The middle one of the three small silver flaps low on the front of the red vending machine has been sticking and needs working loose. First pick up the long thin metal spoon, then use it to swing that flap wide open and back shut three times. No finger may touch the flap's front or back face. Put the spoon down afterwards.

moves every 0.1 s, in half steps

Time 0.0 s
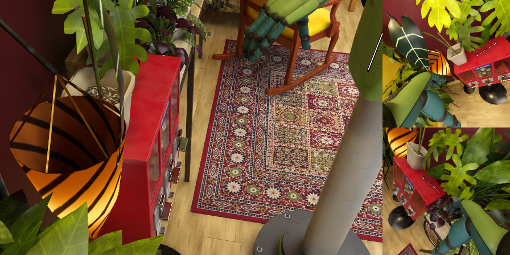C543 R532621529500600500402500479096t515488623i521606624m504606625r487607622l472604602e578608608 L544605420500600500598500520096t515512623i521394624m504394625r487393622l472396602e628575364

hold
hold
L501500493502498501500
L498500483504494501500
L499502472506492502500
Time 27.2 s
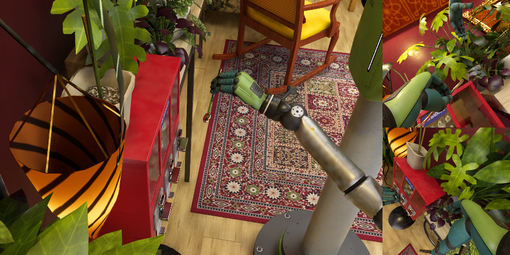C543 R532621529500600500402500479096t515488623i521606624m504606625r487607622l472604602e578608608 L524673478418542538539591484000t519457623i522444626m505447625r488451620l473445609e629701394

L509578436497482485500t498471485i496522490m500508496
L508578435498482486500e567500499
L509580433498482486500e563500504
L508582435497482485500
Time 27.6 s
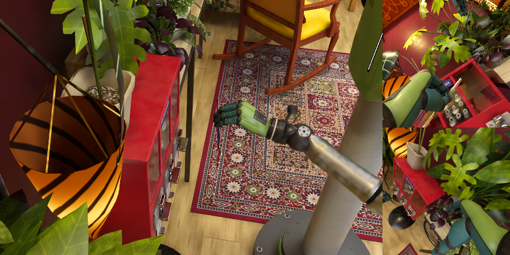C543 R532621529500600500402500479096t515488623i521606624m504606625r487607622l472604602e578608608 L526692462418552525551585490000t519456623i519443626m504448625r488452620l473445609e644702394

L506582437498480483500
L503584441499480484500
L499590449500478487500e543514546
L495594458500478490500t498473486e534522567
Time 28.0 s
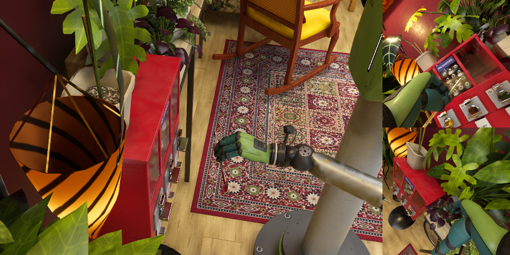C543 R532621528500600500402500479096t515488623i521606624m504606625r487607622l472604602e578608608 L527711449422561513561579498000t519456623i519443626m504448625r488452620l473445609e654703401

L489596469502476491500e524528590
L483598479503474492500e505526588
L477600490505474494500e477520558
L474600498505474494500e456514527
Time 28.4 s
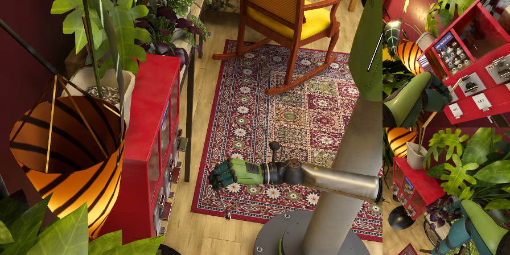C543 R532621529500600500402500479096t515488623i521606624m504606625r487607622l472604602e578608608 L523733443425566500565575512000t519457623i519443626m504448625r488452620l473445609e655709417

L474598500504474495500e440512509
L473598502505474496500e430510509
L472602501505474496500e417508512
L471598498504474495500e416506523
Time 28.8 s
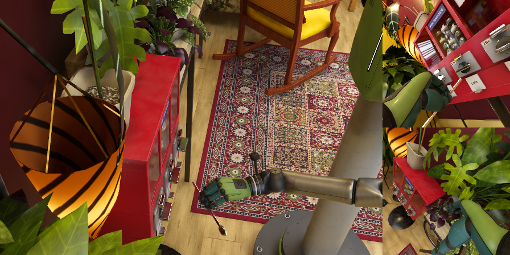C543 R532621529500600500402500479096t515488623i521606624m504606625r487607622l472604602e578608608 L518755443427568488563572527000t519457623i519443626m504448625r488452620l473445609e640711419

L477582497502478497500
L483566499502484497500
L489548501502488497500
L492532501502492497500
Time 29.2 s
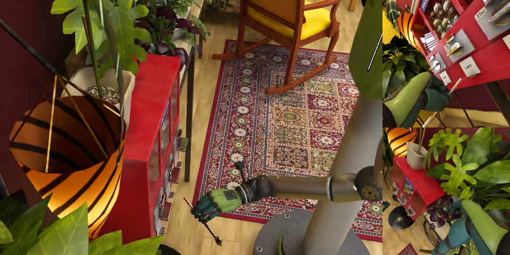C543 R532621529500600500402500479096t515488623i521606624m504606625r487607622l472604602e578608608 L514769442430569481560571536000t519457623i519443626m504448625r488452620l473445609e627711427

L496516499
L497506500500498497500
L500502500
hold
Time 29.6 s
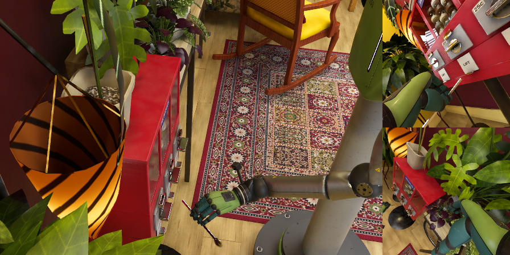C543 R532621529500600500402500479096t515488623i521606624m504606625r487607622l472604602e578608608 L513772442432570479560570539000t519457623i519443626m504448625r488452620l473445609e625711429

L501502498500500500500
hold
L500500500
L497500500
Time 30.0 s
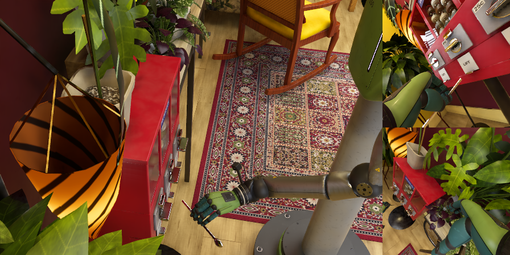C543 R532621529500600500402500479096t515488623i521606624m504606625r487607622l472604602e578608608 L513772442432570479560570539000t519457623i519443626m504448625r488452620l473445609e625711429

L487506507492506497500
L475512513485514493500
L462508513482516491500
L457502510482514491500
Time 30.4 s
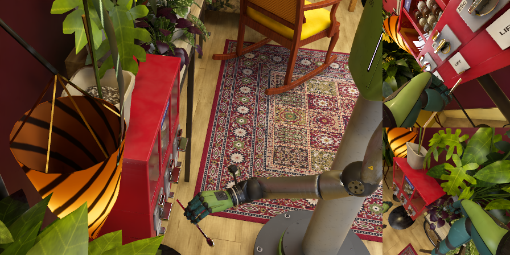C543 R532621529500600500402500479096t515488623i521606624m504606625r487607622l472604602e578608608 L508774444433571478566570527000t519457623i519443626m504448625r488452620l473445609e619710429

L465494506489510494500
L478492503
L489490501
L494488501
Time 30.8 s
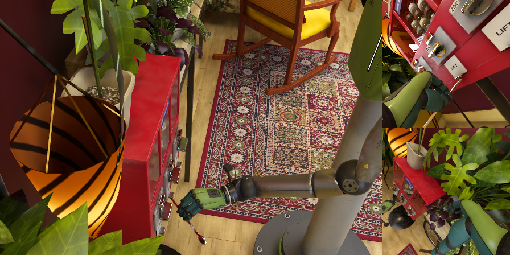C543 R532621529500600500402500479096t515488623i521606624m504606625r487607622l472604602e578608608 L502772445434572478568570521000t519457623i519443626m504448625r488452620l473445609e615709429

L498490499
L500492500
hold
L500498500
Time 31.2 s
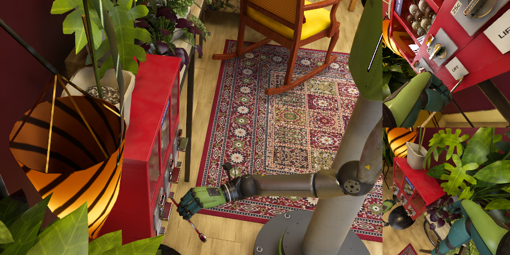C543 R532621529500600500402500479096t515488623i521606624m504606625r487607622l472604602e578608608 L502771445434572478568570521000t518457623i519443626m504448625r488452620l473445609e616709429

hold
hold
L506494499
L511490499
L521490496
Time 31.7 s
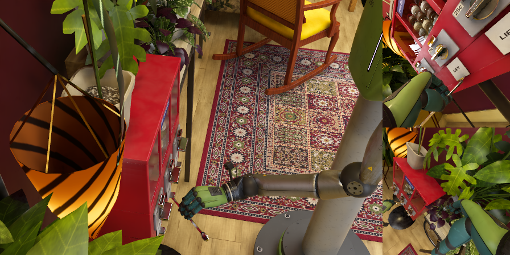C543 R532621529500600500402500479096t515488623i521606624m504606625r487607622l472604602e578608608 L503770445434572478569570521000t518457623i519444626m504448625r488452620l473445609e618710428

L526488495
L529484495
L529478495
L528472496
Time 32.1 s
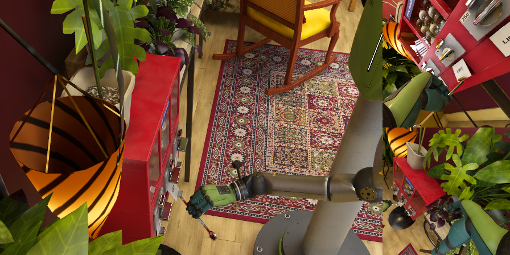C543 R532621529500600500402500479096t515488623i521606624m504606625r487607622l472604602e578608608 L509767443434572478569570521000t518457624i519444626m504448625r488452620l473445609e626711425

L525468497e535502481
L520466498e522498474
L514466498e518498476
L510468500e515498487
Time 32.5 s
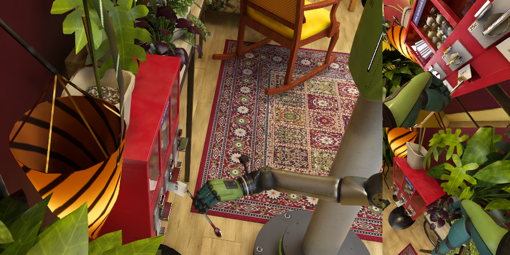C543 R532621528500600500402500479096t515488623i521606624m504606625r487607622l472604602e578608608 L514759443434572478569570521000t518458624i519444626m504448625r488451620l473445609e632711420

L506470499
L503478500
L499486502
L497494500
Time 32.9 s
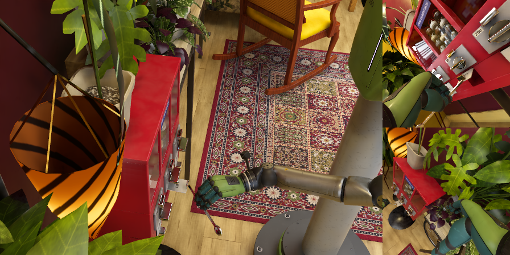C543 R532621529500600500402500479096t515488623i521606624m504606625r487607622l472604602e578608608 L515754443434572478569570521000t518458624i519444626m504448625r488451620l473445609e635710419

hold
hold
L507492498
L514484498
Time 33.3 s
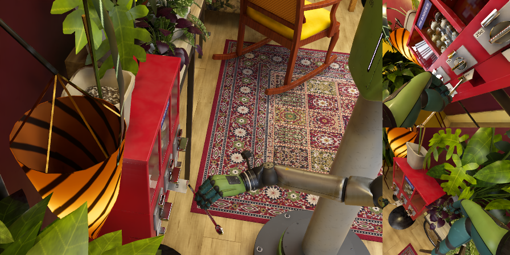C543 R532621529500600500402500479096t515488623i521606624m504606625r487607622l472604602e578608608 L516753443434572478568570521000t518457624i519444626m504448625r488451620l473445609e635710418

L511480499
L502476501
L488484509
L478496516
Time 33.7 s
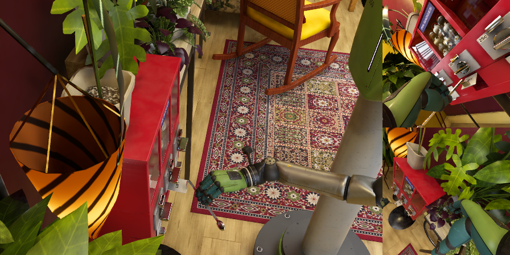C543 R532621528500600500402500479096t515488623i521606624m504606625r487607622l472604602e578608608 L515749444434572478568570521000t518457624i519444626m504448625r488451620l473445609e637710418

L482518514
L489538507e472498501
L493548502e465496490
L487550500e464496497
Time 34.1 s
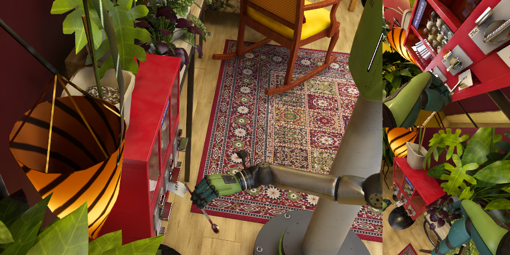C543 R532621528500600500402500479096t515488623i521606624m504606625r487607622l472604602e578608608 L512757445434571478568570521000t518457624i519444626m504448625r488451620l473445609e631710419

L480546502e462498513
L474542505
L471532505
L472522506
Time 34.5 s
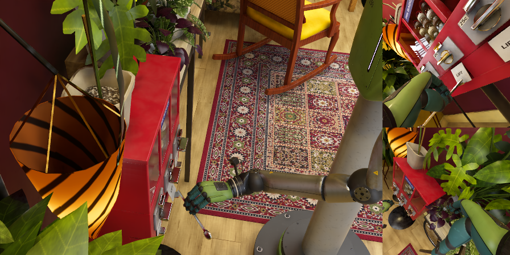C543 R532621528500600500402500479096t515488623i521606624m504606625r487607622l472604602e578608608 L506766446434571478568570521000t518457624i519444626m504448625r488451620l473445609e622710423

L478514506
L483508502
L489506501
L493504502498500499500
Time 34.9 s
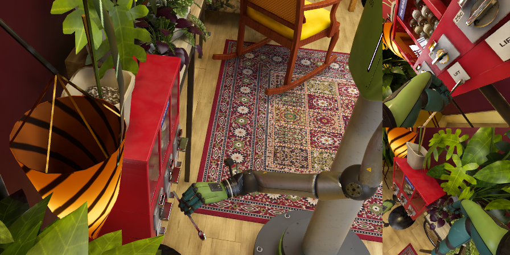C543 R532621528500600500402500479096t515488623i521606624m504606625r487607622l472604602e578608608 L503767447434572478568570521000t518457624i519444626m504448625r488452620l473445609e617709425

L497502500
hold
hold
L514498495
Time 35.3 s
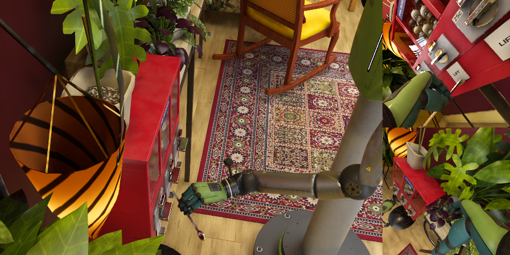C543 R532621529500600500402500479096t515488623i521606624m504606625r487607622l472604602e578608608 L503767447434572477569570521000t518457624i519444626m504448625r488452620l473445609e617709426

L526498492
L529506489
L519516489
L506524492
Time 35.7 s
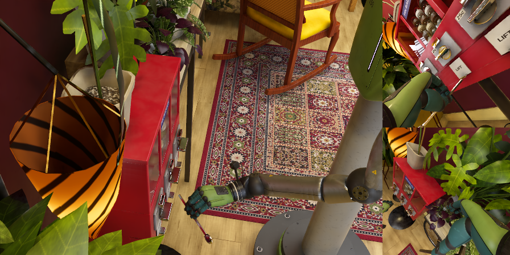C543 R532621529500600500402500479096t515488623i521606624m504606625r487607622l472604602e578608608 L508770444434572477569570521000t518457624i519444626m504448625r488452620l473445609e621710423

L494526495
L480520500
L472510504
L475498506
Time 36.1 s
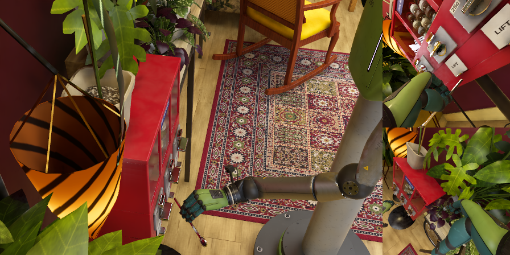C543 R532621529500600500402500479096t515488623i521606624m504606625r487607622l472604602e578608608 L504773445434572477568570521000t518457624i519444626m504448625r488452620l473445609e615709426

L482490504
L493486499
L498484499
L506490499
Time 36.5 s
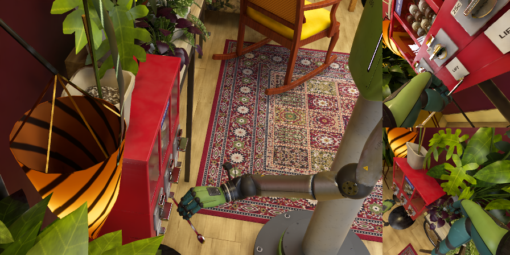C543 R532621529500600500402500479096t515488623i521606624m504606625r487607622l472604602e578608608 L502770445434572477569570521000t518457624i519444626m504448625r488452620l473445609e615708426

L511494499
L520492498
L525488497
L529484495
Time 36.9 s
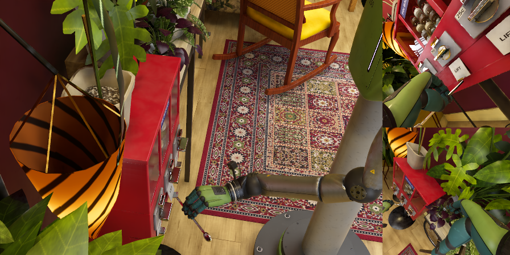C543 R532621529500600500402500479096t515488623i521606624m504606625r487607622l472604602e578608608 L507768444434572477569570521000t518457624i519444626m504448625r488451620l473445609e619709423

L529478495
L528474496
L525470497
L520466498
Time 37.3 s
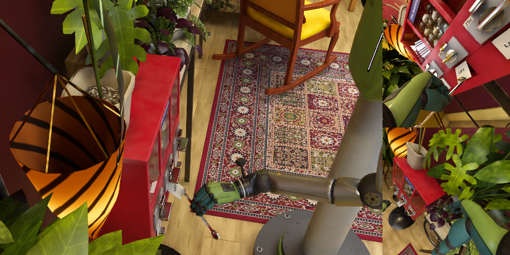C543 R532621528500600500402500479096t515488623i521606624m504606625r487607622l472604602e578608608 L513762443434572477569570521000t518457624i519444626m504448625r488451620l473445609e628710419

L515464497
L510468497
L506472499
L502478501
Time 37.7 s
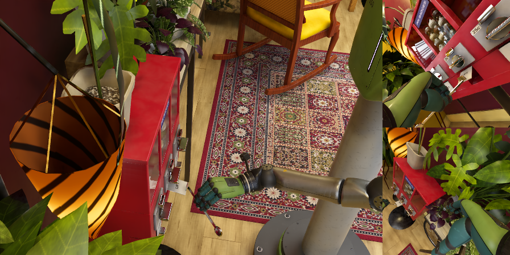C543 R532621529500600500402500479096t515488623i521606624m504606625r487607622l472604602e578608608 L515756443434572477569570521000t518458624i519444626m504448625r488451620l473445609e632710417

L500486500
L498494499
hold
hold
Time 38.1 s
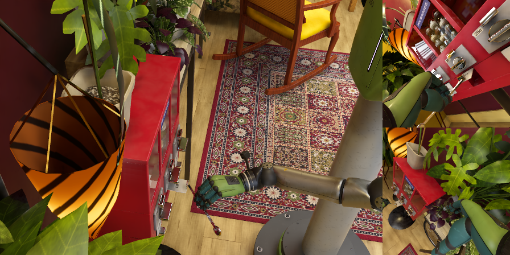C543 R532621529500600500402500479096t515488623i521606624m504606625r487607622l472604602e578608608 L515754443434572477569570521000t518457624i519444626m504448625r488451620l473445609e633710416

L507492501
L514486498
L511478499
L502476501
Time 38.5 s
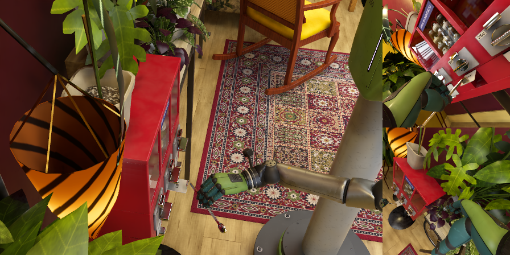C543 R532621528500600500402500479096t515488623i521606624m504606625r487607622l472604602e578608608 L517751443434572477569570521000t518457624i519444626m504448625r488451620l473445609e635710415

L488484509
L478498516
L480518512
L489536507
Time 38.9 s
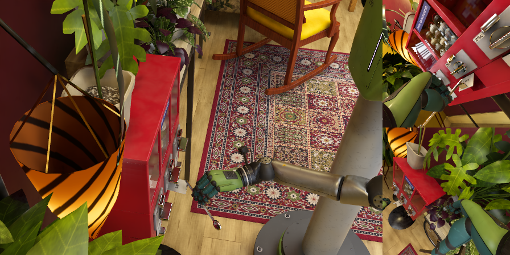C543 R532621529500600500402500479096t515488623i521606624m504606625r487607622l472604602e578608608 L513752445434572477569570521000t518457624i519444626m504448625r488451620l473445609e632710418

L493548502
L489550501
L480546502
L472542506
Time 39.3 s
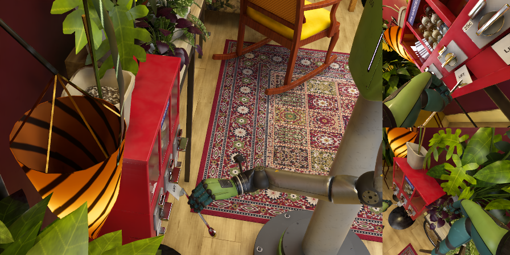C543 R532621528500600500402500479096t515488623i521606624m504606625r487607622l472604602e578608608 L510762446434571477568570521000t518457624i519444626m504448625r488452620l473445609e627710421

L469532507
L471522505
L478514503
L483508502
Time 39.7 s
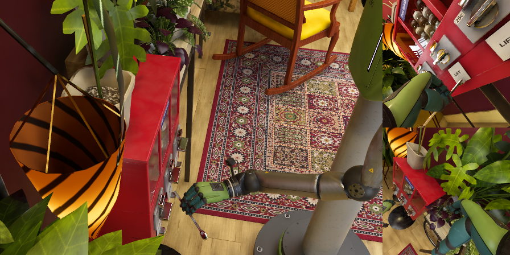C543 R532621529500600500402500479096t515488623i521606624m504606625r487607622l472604602e578608608 L504767446434572477569570521000t518457624i519444626m504448625r488452620l473445609e619709425

L489506501
L492504501
hold
hold
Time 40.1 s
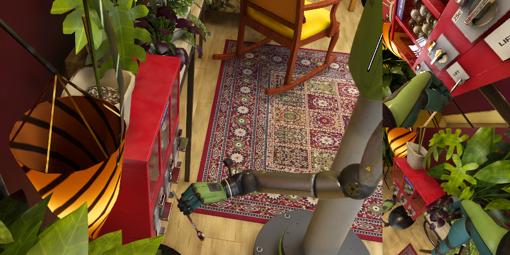C543 R532621528500600500402500479096t515488623i521606624m504606625r487607622l472604602e578608608 L503768447434572477569570521000t518457624i519444626m504448625r488452620l473445609e616709426

hold
L515498497
L529498492
L529506489
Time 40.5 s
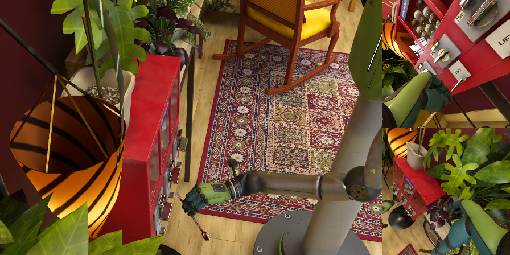C543 R532621528500600500402500479096t515488623i521606624m504606625r487607622l472604602e578608608 L507767446434572477569570521000t518457624i519444626m504448625r488452620l473445609e620709424

L517514488
L505524491
L494526495
L480520502
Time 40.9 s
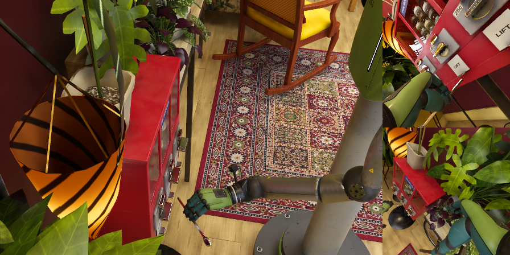C543 R532621529500600500402500479096t515488623i521606624m504606625r487607622l472604602e578608608 L507772444434572477569570521000t518457624i519444626m504448625r488452620l473445609e619709424

L475510503
L476498504
L482490504
L492486501
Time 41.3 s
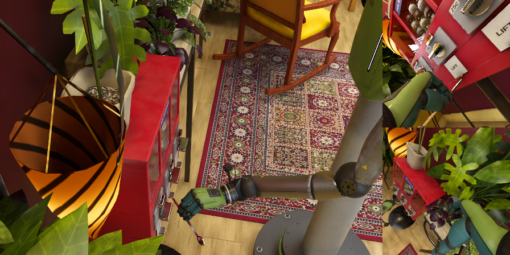C543 R532621529500600500402500479096t515488623i521606624m504606625r487607622l472604602e578608608 L503772445434572477569570521000t518457624i519444626m504448625r488452620l473445609e614708427

L497484500
L506490499
L511494499
L520492498
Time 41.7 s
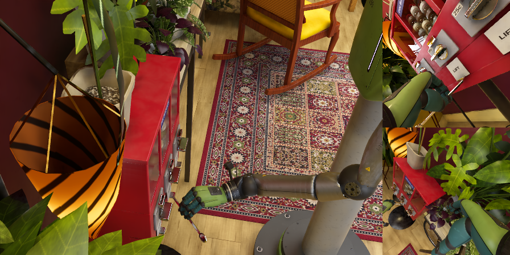C543 R532621529500600500402500479096t515488623i521606624m504606625r487607622l472604602e578608608 L503770445434572477569570521000t518457624i519444626m504448625r488451620l473445609e616709425

L526488495
L529484495
L529478495
L528472496
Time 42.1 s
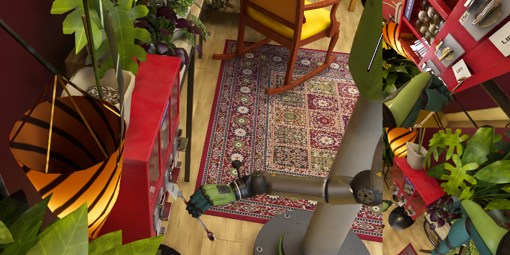C543 R532621529500600500402500479096t515488623i521606624m504606625r487607622l472604602e578608608 L510766444434572477569570521000t518457624i519444626m504448625r488451620l473445609e624710421

L525470497
L521466496
L514466498
L508468499
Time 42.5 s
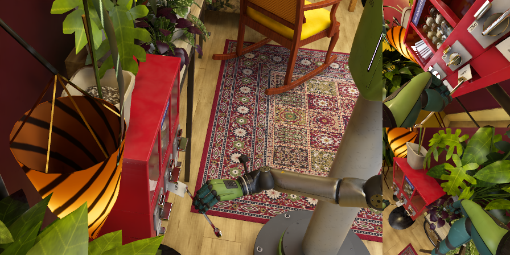C543 R532621529500600500402500479096t515488623i521606624m504606625r487607622l472604602e578608608 L514759443434572477569570521000t518458624i519444626m504448625r488451620l473445609e631710418

L506472499
L501478498
L498486499
L499494502
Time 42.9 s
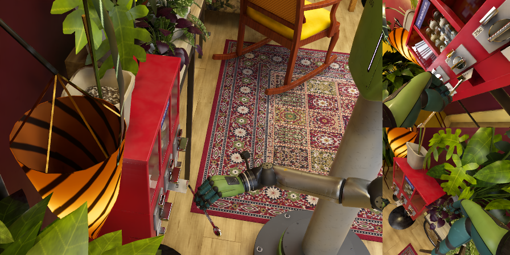C543 R532621529500600500402500479096t515488623i521606624m504606625r487607622l472604602e578608608 L515754443434572477569570521000t518457624i519444626m504448625r488451620l473445609e633710416

hold
hold
hold
L507494498
L512486497
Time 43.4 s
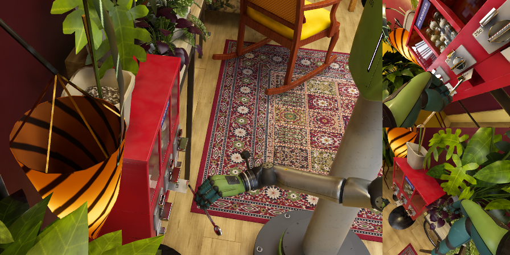C543 R532621529500600500402500479096t515488623i521606624m504606625r487607622l472604602e578608608 L515754443434572477569570521000t518457624i519444626m504448625r488451620l473445609e634710416

L510478497
L502474501
L488484509
L478498516
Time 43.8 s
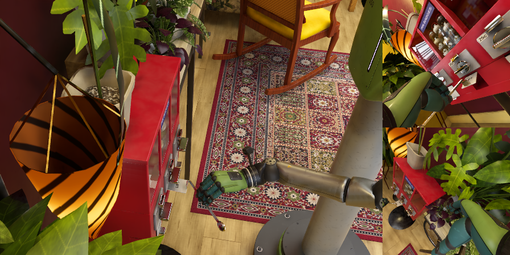C543 R532621529500600500402500479096t515488623i521606624m504606625r487607622l472604602e578608608 L516749443434572477569570521000t518457624i519444626m504448625r488451620l473445609e635710416

L482518514
L489536507
L493548502
L489550501
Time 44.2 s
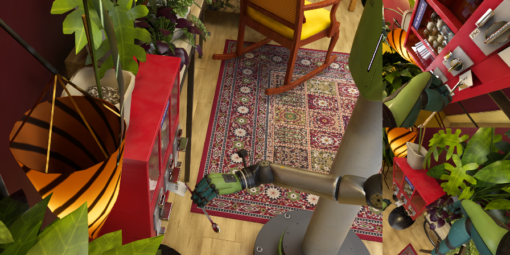C543 R532621528500600500402500479096t515488623i521606624m504606625r487607622l472604602e578608608 L512756445434572477569570521000t518457624i519444626m504448625r488451620l473445609e630710419

L480546502
L472542504
L469532507
L471522505
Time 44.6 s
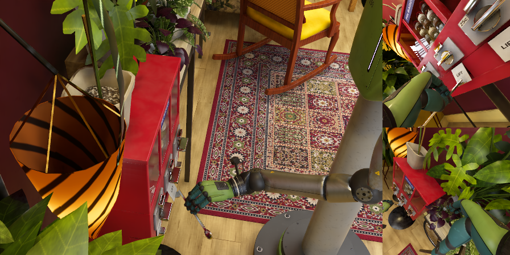C543 R532621529500600500402500479096t515488623i521606624m504606625r487607622l472604602e578608608 L507765446434571477568570521000t518457624i519444626m504448625r488452620l473445609e622710424

L478514503
L483508502
L490506503
L493504502
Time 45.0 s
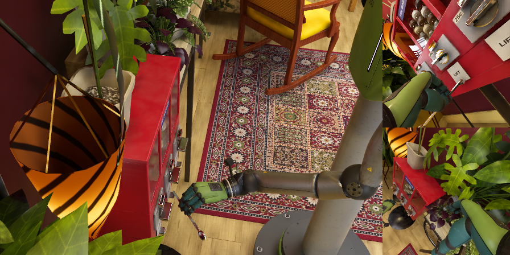C543 R532621529500600500402500479096t515488623i521606624m504606625r487607622l472604602e578608608 L503767447434572477568570521000t518457624i519444626m504448625r488452620l473445609e617709426

hold
hold
L498500499
hold
